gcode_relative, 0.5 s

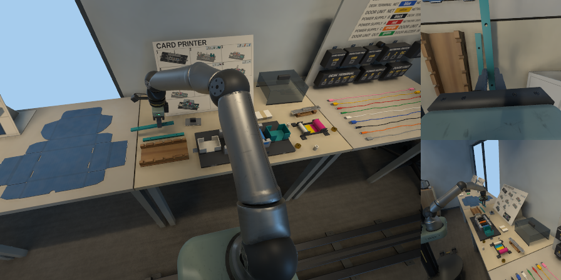R 643 253 70, 0 15 -99, 100 4 1, 15. Base. Head -11 50. Camera 8 135 672, 62 -13 -77, -20 -98 0

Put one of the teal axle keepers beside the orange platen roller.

G91 G1 X-39.3 Y-131.9 Z31.0 A0.1 B-0.1 C-0.6 S0.0
